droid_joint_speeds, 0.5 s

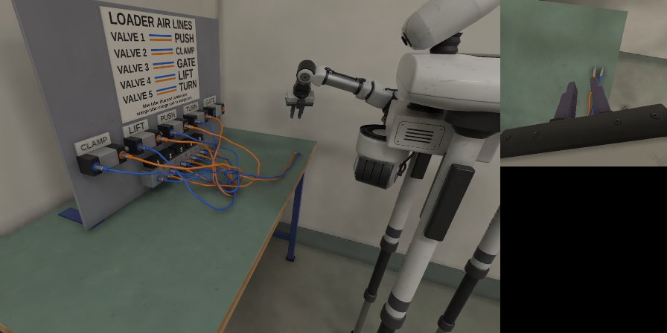R joints 103 106 -66 114 86 -99 76, 578 -366 205, 21 -45 -87, -91 -42 0, 22. Torso joints 564. Base. Camera 304 758 503, 36 -82 -44, -91 -41 2

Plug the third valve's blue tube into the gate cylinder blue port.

[0.05, -0.18, -0.42, 0.11, -0.33, 0.03, 0.58, 0.80, 0.001, 0.000, 0.000, 0.000]
